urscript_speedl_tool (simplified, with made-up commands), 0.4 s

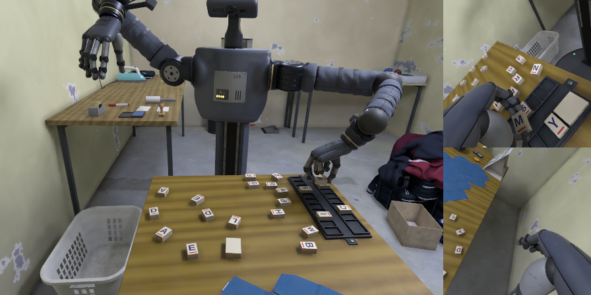R -284 98 749, 0 100 0, -14 0 -99, 96, tips 15 -12 123, 21 106 124, 4 106 125, -13 107 122, -28 104 102. L 316 400 760, 0 100 0, 98 0 -20, 32, tips 14 -22 124, 23 -68 125, 6 -68 125, -10 -42 58, -22 -41 52. Base. Camera 465, 1 38 93, 100 -3 0

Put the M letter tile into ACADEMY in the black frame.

right: speedl(in_tool([0.000, 0.000, 0.000, 0.00, 0.00, 0.00]), a=5)
right: rq_move(0)
right: set_thumb([0.000, 0.000, 0.000])
right: set_index([0.000, 0.000, 0.000])
right: set_middle([0.000, 0.000, 0.000])
right: set_ring([0.000, 0.000, 0.000])
right: set_little([0.000, 0.000, 0.000])
left: speedl(in_tool([0.039, 0.058, 0.025, 0.00, 0.00, -0.53]), a=5)
left: rq_move(211)
left: set_thumb([0.000, 0.000, 0.000])
left: set_index([0.000, 0.000, 0.000])
left: set_middle([0.000, 0.000, 0.000])
left: set_ring([0.000, 0.000, 0.000])
left: set_little([0.000, 0.000, 0.000])
set_base([0.000, 0.000, 0.000])
